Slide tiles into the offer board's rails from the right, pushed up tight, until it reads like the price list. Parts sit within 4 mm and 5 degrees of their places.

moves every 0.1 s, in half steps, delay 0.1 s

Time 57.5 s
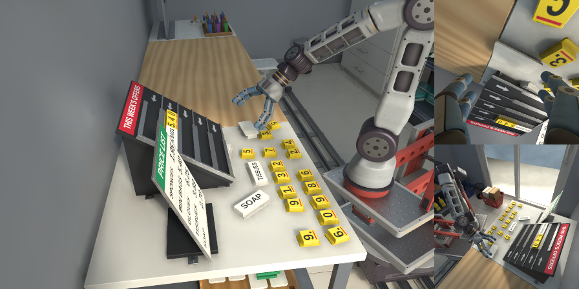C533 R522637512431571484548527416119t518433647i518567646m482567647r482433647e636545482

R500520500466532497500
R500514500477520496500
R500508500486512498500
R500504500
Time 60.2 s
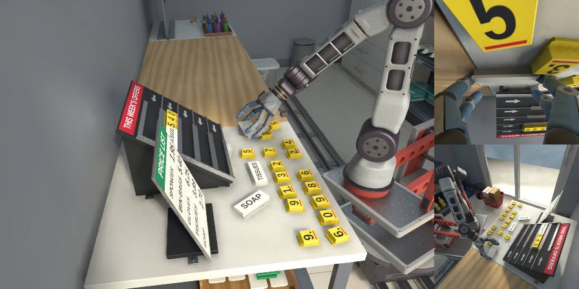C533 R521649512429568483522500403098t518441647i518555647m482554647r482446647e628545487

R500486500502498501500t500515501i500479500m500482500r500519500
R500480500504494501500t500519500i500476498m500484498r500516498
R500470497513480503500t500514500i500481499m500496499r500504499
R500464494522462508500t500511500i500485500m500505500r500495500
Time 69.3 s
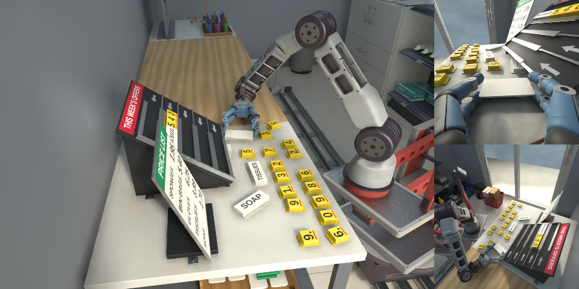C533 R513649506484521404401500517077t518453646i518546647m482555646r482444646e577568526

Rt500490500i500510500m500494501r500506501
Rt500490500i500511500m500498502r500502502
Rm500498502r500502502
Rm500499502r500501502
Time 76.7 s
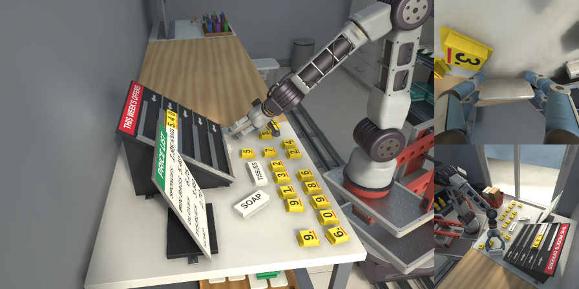C533 R518648506454573551426500433068t518455648i518538648m482555647r482444647e622545484

Ri500501500m500482500r500518501
Rt500499500i500502500m500483500r500517501
Rt500498500m500484500
Ri500503500r500516501
R500504500495500496500t500497500i500504500m500487501r500513501
R500506500492500493500t500496499i500508499m500492500r500508500
R501504498489500491500t500496499i500510499m500496500r500505500
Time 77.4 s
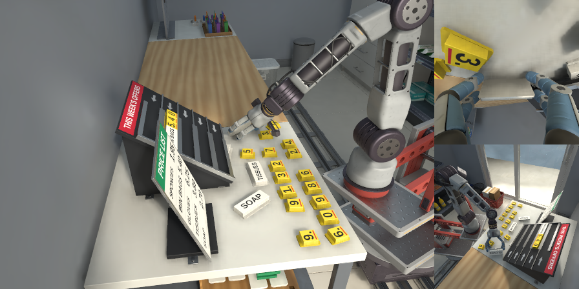C533 R518648506456575549426500433074t518452647i518542648m482555647r482444647e622545484

R505502497488500489500t500497499i500508499
R505502494485500484500m500495500r500506500
R505502494480500480500t500499500m500494500r500507500
R504502495477500480500m500492500r500508500
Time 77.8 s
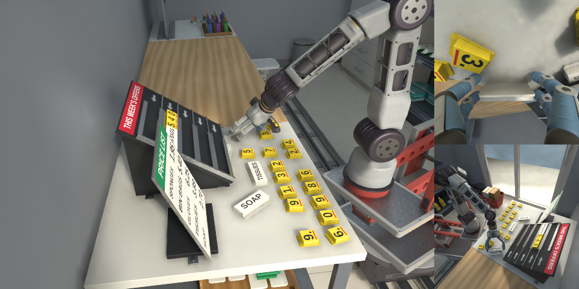C533 R520649505463583542426500433086t518449646i518551647m482556646r482444646e622545485

R504502495480500483500m500491501r500509501
R501500496488498489500r500510501
Rm500490501
R500500500498500499500m500489501r500511501
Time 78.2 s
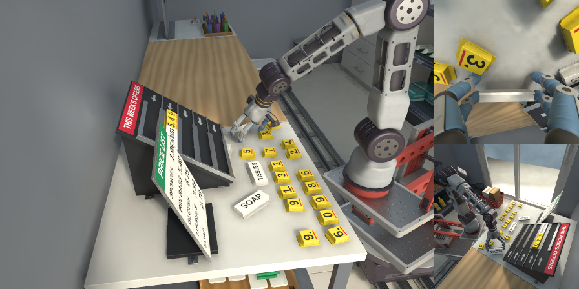C533 R521649503471591531426500433087t518448646i518551647m482556646r482444646e620545485

Rm500488501r500512501
Rm500487501r500513501
Rm500486501r500514501
Rt500497500i500504500m500489502r500511501
Rt500493500i500507500m500493502r500507502
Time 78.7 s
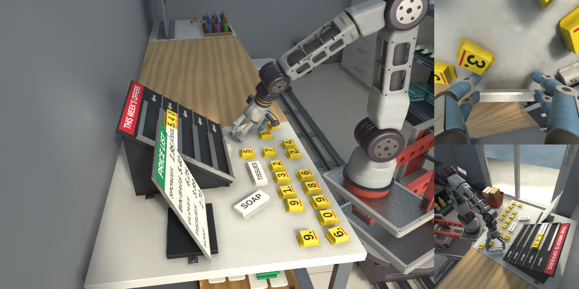C533 R521650503472591531426500433087t518448646i518551647m482556646r482444646e620545485

Rt500490500i500510500m500497503r500503502
Rt500491500i500509499m500500502r500500502
Ri500506500m500501502r500499502
Ri500503500m500502501r500498501
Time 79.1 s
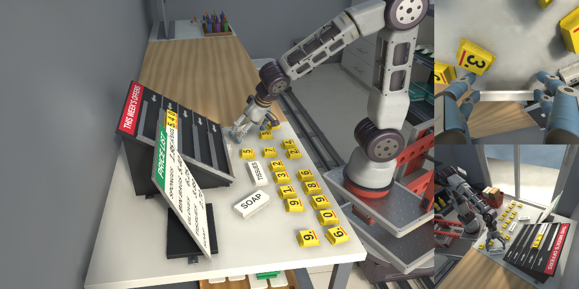C533 R521650503472591531426500433106t518439647i518560647m482557648r482443647e620545485

Rm500502500r500497500
Rm500504499r500495499
Rm500504498r500495498
Rm500504498
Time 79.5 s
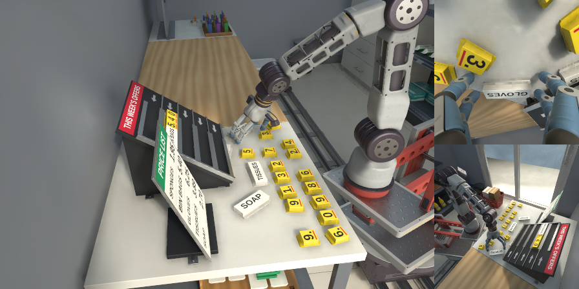C533 R521650503472591531426500433111t518436647i518563647m482561648r482439648e620545485

hold
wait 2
R500498500
R500494500
R500486500
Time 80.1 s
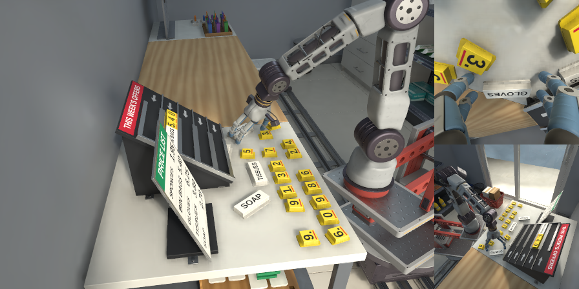C533 R521649503472591531426500433111t518436646i518563647m482564647r482437646e620545485

R501478498
R500474500
R500474500
R500484500
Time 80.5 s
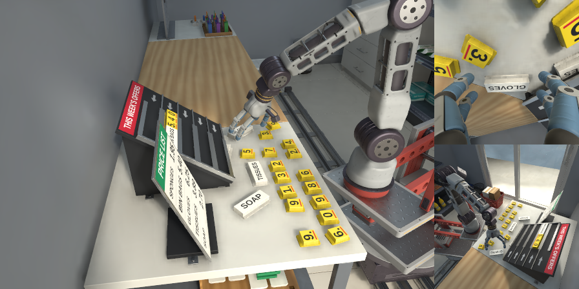C533 R521645503472591531426500433111t518436646i518563647m482564647r482437646e622545485

hold
R500500500
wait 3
R499500502
hold
hold
